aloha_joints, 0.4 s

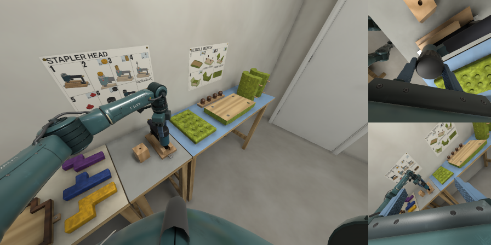R joints 140 131 -53 138 -44 89 31, 171 -354 515, 88 37 -30, 23 -88 -41, 110. L joints 76 13 -75 62 -106 94 128, 565 77 166, -2 0 -100, 99 -15 -2, 57. Torso joints 473. Base. Head -3 40. Camera 114 -4 590, 77 -4 -64, -5 -100 0
[1.333, 0.235, -1.315, 1.086, -1.854, 1.645, 2.229, 0.52, 2.445, 2.293, -0.922, 2.404, -0.773, 1.548, 0.535, 1.00, 0.473, 0.000, 0.000, 0.000, -0.052, 0.698]

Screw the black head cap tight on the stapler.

[1.361, 0.252, -1.374, 1.104, -1.806, 1.610, 1.339, 0.44, 2.444, 2.292, -0.921, 2.405, -0.773, 1.547, 0.536, 1.00, 0.473, 0.000, 0.000, 0.000, -0.052, 0.698]
